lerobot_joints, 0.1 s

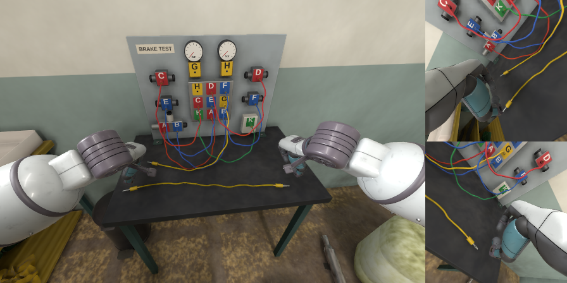R joints 77 63 -47 130 33 -84 41, 673 -304 109, 12 -29 -95, 98 16 7, 10, tips 24 37 133, 26 80 135, 8 54 93. L joints 78 54 -49 130 26 -96 47, 671 255 99, 8 31 -95, -100 4 -7, 10, tips 24 -37 133, 26 -80 135, 8 -55 92. Torso joints 314. Base. Head -3 38. Camera 255 -4 556, 79 -3 -62, -4 -100 0
{"right_j1.pos": 76.9, "right_j2.pos": 63.0, "right_j3.pos": -46.7, "right_j4.pos": 129.9, "right_j5.pos": 33.2, "right_j6.pos": -83.9, "right_j7.pos": 40.8, "right_grip.pos": 8, "right_thumb_x.pos": 24.2, "right_thumb_y.pos": 36.9, "right_thumb_z.pos": 133.4, "right_index_x.pos": 26.0, "right_index_y.pos": 79.7, "right_index_z.pos": 135.2, "right_middle_x.pos": 8.4, "right_middle_y.pos": 54.2, "right_middle_z.pos": 92.8, "left_j1.pos": 78.1, "left_j2.pos": 53.6, "left_j3.pos": -49.1, "left_j4.pos": 130.0, "left_j5.pos": 26.3, "left_j6.pos": -96.4, "left_j7.pos": 46.6, "left_grip.pos": 9, "left_thumb_x.pos": 23.8, "left_thumb_y.pos": -36.7, "left_thumb_z.pos": 132.9, "left_index_x.pos": 25.9, "left_index_y.pos": -79.9, "left_index_z.pos": 135.3, "left_middle_x.pos": 8.3, "left_middle_y.pos": -54.7, "left_middle_z.pos": 92.4, "t1.pos": 314.1, "forward.pos": 0.0, "left.pos": 0.0, "turn_left.pos": 0.0, "pan.pos": -2.5, "tilt.pos": 38.1}

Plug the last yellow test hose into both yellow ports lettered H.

{"right_j1.pos": 73.8, "right_j2.pos": 60.6, "right_j3.pos": -48.1, "right_j4.pos": 129.0, "right_j5.pos": 26.9, "right_j6.pos": -89.4, "right_j7.pos": 49.4, "right_grip.pos": 8, "right_thumb_x.pos": 24.1, "right_thumb_y.pos": 37.0, "right_thumb_z.pos": 133.4, "right_index_x.pos": 26.2, "right_index_y.pos": 79.8, "right_index_z.pos": 135.2, "right_middle_x.pos": 8.4, "right_middle_y.pos": 54.5, "right_middle_z.pos": 92.1, "left_j1.pos": 74.8, "left_j2.pos": 55.0, "left_j3.pos": -49.2, "left_j4.pos": 128.2, "left_j5.pos": 23.1, "left_j6.pos": -98.1, "left_j7.pos": 53.8, "left_grip.pos": 9, "left_thumb_x.pos": 23.8, "left_thumb_y.pos": -36.4, "left_thumb_z.pos": 133.2, "left_index_x.pos": 25.8, "left_index_y.pos": -79.7, "left_index_z.pos": 135.3, "left_middle_x.pos": 8.4, "left_middle_y.pos": -54.5, "left_middle_z.pos": 92.7, "t1.pos": 314.2, "forward.pos": 0.0, "left.pos": 0.0, "turn_left.pos": 0.0, "pan.pos": -2.5, "tilt.pos": 38.1}
